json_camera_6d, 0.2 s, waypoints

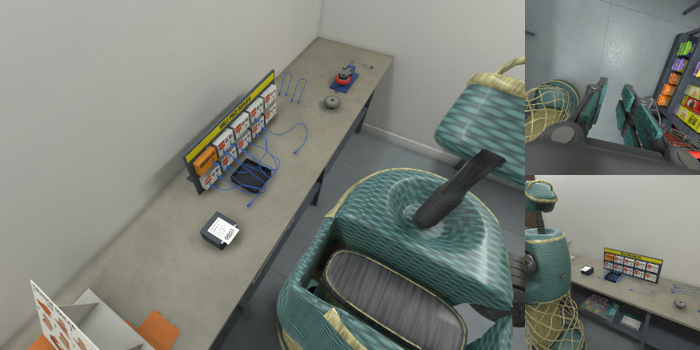R 1172 82 806, 9 54 83, 80 45 -39, 26. Base. Camera 1912, -4 -59 -81
{"arm": {"position": [1.172, 0.082, 0.806], "rotation": [0.588, -0.705, 0.395, 0.803, 0.454, -0.386], "gripper": 0.026}, "base": [0.000, 0.000, 0.000]}

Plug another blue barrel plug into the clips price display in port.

{"arm": {"position": [1.172, 0.081, 0.806], "rotation": [0.581, -0.709, 0.400, 0.808, 0.443, -0.389], "gripper": 0.026}, "base": [0.010, 0.000, 0.000]}
